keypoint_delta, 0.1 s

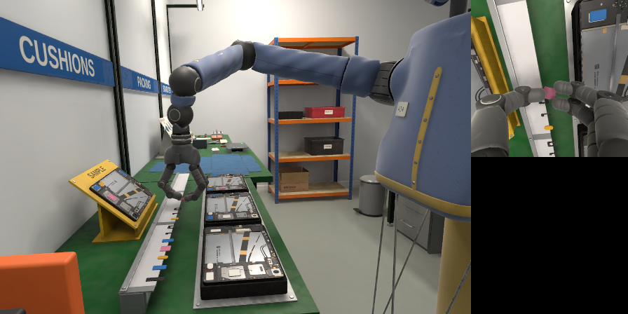R -170 297 894, -2 100 0, 99 2 -12, 11, tips 0 -18 158, 15 16 160, -15 16 159. Base. Camera 1163, -1 18 98, 100 3 0

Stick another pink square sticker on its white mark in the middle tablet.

R531495481508501509494500494t500500500i500500500m500500500 B500500500
